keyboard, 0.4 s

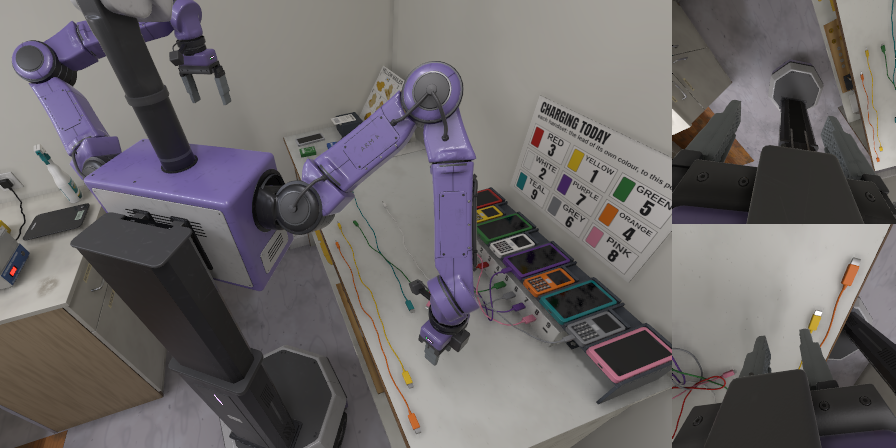R 163 707 345, 0 100 0, -76 0 -65, 36. L -383 341 928, 0 100 0, 95 0 -33, 94. Base. Camera 828, -6 67 74, 100 9 0

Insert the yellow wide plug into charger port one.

R> a42 f38 s1 e16
